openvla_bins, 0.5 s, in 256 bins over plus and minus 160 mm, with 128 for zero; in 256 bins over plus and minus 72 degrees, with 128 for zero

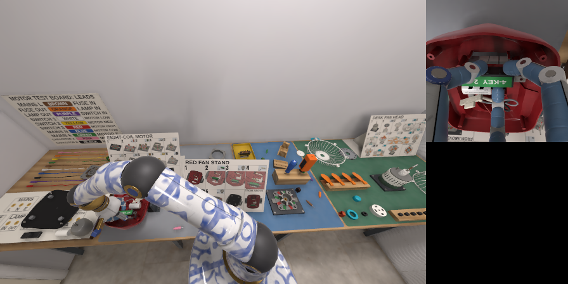R -427 339 664, 3 65 76, -89 -33 32, 29, tips 0 -22 145, 17 8 143, -22 14 146. Base. Head -15 45. Camera 1612, 0 -71 -71

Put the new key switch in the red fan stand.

126 134 135 127 127 129 25 128 128 128 128 128 128 128 128 128 128 128 128 128 128
